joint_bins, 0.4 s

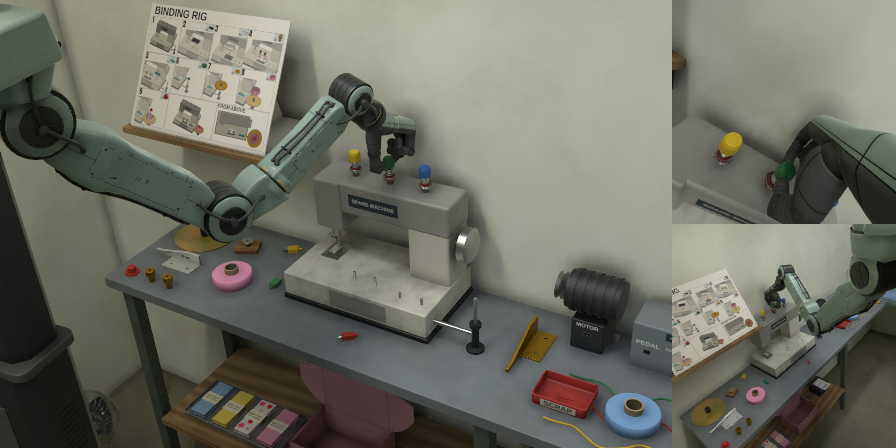R joints 30 40 82 10 -84 -14, 733 -312 321, 4 -2 -100, 97 -23 4, 11, tips 23 33 128, 24 73 131, 8 54 76, -14 51 68. Torso joints 711. Base. Camera -792 -1057 1205, 74 44 -52, 46 -88 -9

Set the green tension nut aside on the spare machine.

145 157 72 199 109 12 0 128 128 128 128 128 128 128 128 128 128 128 128 128 128 128 128
